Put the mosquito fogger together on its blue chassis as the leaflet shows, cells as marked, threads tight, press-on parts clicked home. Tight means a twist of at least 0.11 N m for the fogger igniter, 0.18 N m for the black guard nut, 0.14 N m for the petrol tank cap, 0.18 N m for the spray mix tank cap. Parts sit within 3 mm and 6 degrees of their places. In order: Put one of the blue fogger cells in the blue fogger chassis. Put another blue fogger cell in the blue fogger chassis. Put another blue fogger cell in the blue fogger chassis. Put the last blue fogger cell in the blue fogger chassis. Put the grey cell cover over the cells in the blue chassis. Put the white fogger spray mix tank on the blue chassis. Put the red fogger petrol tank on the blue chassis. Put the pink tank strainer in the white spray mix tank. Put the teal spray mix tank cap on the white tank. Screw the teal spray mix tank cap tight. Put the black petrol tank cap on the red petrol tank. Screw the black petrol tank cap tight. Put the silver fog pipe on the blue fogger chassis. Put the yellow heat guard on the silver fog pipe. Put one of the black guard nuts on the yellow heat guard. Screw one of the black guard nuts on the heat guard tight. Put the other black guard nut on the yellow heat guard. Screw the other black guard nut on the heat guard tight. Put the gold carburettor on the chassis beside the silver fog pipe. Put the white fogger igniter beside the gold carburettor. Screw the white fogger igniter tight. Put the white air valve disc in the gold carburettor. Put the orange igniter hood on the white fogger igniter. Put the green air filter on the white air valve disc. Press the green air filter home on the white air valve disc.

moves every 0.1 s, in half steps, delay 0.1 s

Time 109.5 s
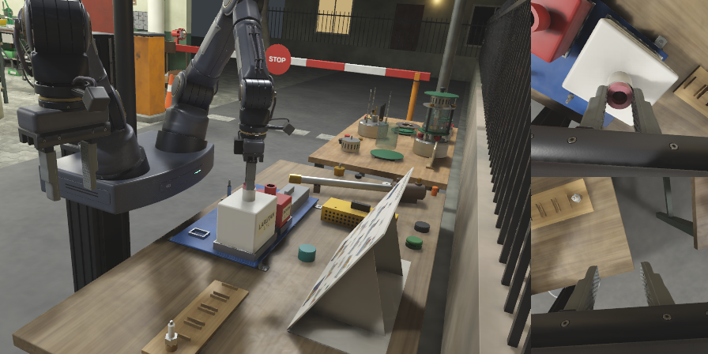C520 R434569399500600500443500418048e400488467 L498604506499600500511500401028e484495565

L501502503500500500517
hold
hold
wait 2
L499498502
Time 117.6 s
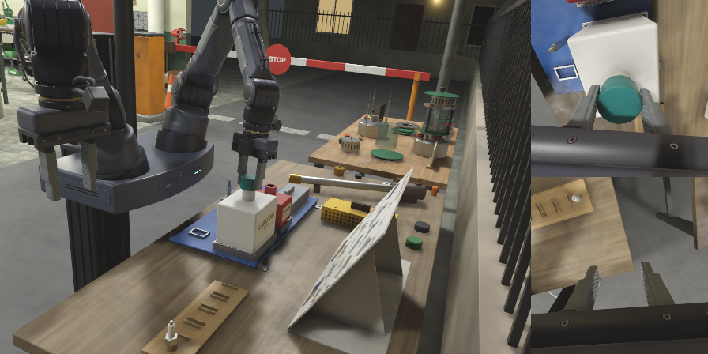C520 R434569399500600500443500418048e400488467 L498604506494600492578500437045e481493565

L499502502512500490500
L498500504508500493500
hold
hold
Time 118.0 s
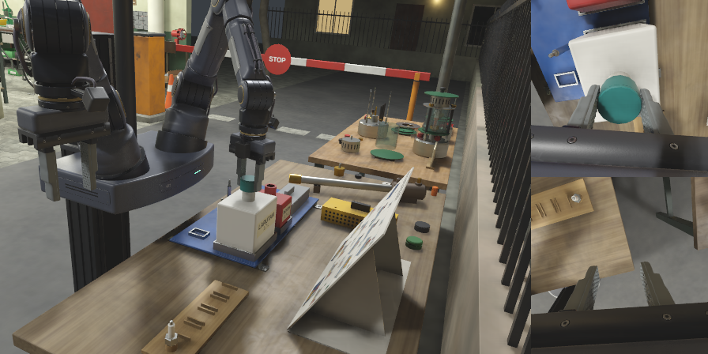C520 R434569399500600500443500418048e400488467 L497604506499600500578501437045e477493560

L501500503
hold
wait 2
L498502504
L498506504501508498500
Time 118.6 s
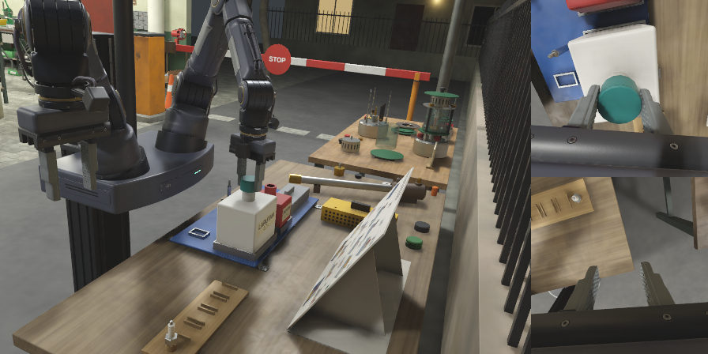C520 R434569399500600500443500418048e400488467 L498605506499600500578501437045e477493560

L498506504501546498500e521508507
L499502502500586500500
L499502502499608502500
L499502502499612502500
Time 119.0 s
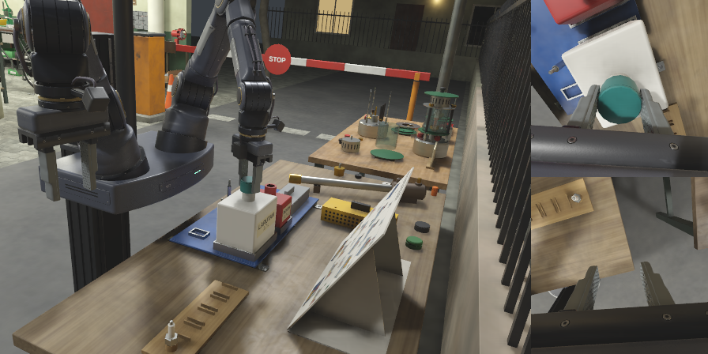C520 R434569399500600500443500418048e400488467 L498605506500600500554500416045e481494562

L498502504500612500500
L498502504500612500500
L498502504500612500500
L498502504502612501500
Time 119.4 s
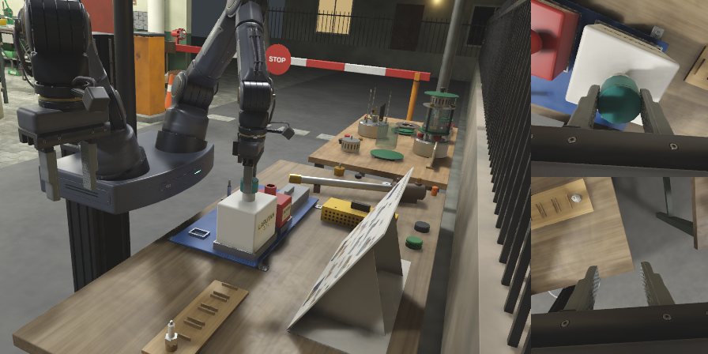C520 R434569399500600500443500418048e400488467 L498605506500600500486500401045e488496566

L498502504502612501500
L498502504500614500500
L498502504500614500500e539524516
L498502504500612500500
